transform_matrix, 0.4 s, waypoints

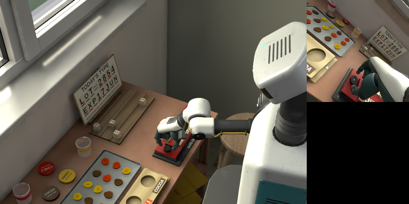R 367 -393 63, 0 0 -100, 100 -9 0, 22, tips 15 21 124, 15 72 125, 6 44 73, -10 40 63, -21 39 58. Base. Camera 56 677 1275, 24 -71 -67, -95 -31 -1
matrix: 0.091 0.996 -0.001 0.367 0.996 -0.091 0.000 -0.393 0.000 -0.001 -1.000 0.063; gripper: 0.022; thumb: 0.015 0.021 0.124; index: 0.015 0.072 0.125; middle: 0.006 0.044 0.073; ring: -0.010 0.040 0.063; little: -0.021 0.039 0.058
base: 0.000 0.000 0.000

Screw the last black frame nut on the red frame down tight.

matrix: 0.092 0.996 -0.001 0.368 0.996 -0.092 0.002 -0.397 0.002 -0.002 -1.000 0.063; middle: 0.007 0.044 0.074; ring: -0.010 0.040 0.065
base: 0.001 -0.001 0.000
